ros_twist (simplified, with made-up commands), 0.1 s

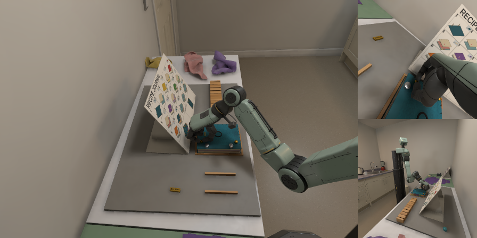R 554 -321 51, 3 0 -100, 100 5 3, 0, tips 22 40 129, 25 67 131, 8 52 83, -13 50 73. Base. Camera 499 372 817, 15 -73 -67, -99 -12 -8

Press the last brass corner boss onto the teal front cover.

twist: {linear: {x: 0.000, y: 0.000, z: 0.000}, angular: {x: 0.00, y: 0.00, z: 0.00}}
gripper: {position: 0.000}
thumb: {thumb_x: 0.000, thumb_y: 0.000, thumb_z: 0.000}
index: {index_x: 0.000, index_y: 0.000, index_z: 0.000}
middle: {middle_x: 0.000, middle_y: 0.000, middle_z: 0.000}
ring: {ring_x: 0.000, ring_y: 0.000, ring_z: 0.000}
cmd_vel: {linear: {x: 0.000, y: 0.000}, angular: {z: 0.00}}
